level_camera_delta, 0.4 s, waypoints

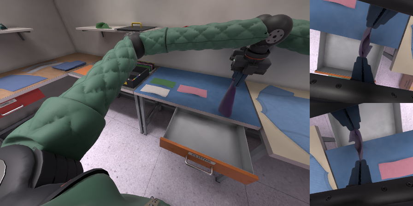R 429 254 511, -6 99 -14, -91 0 42, 2. L 387 254 431, 7 99 14, 91 0 -42, 2. Base. Camera 1272, 0 66 76, 100 1 0

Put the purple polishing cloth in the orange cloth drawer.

R402525418500500501502 L402525418500500501498 B500500500
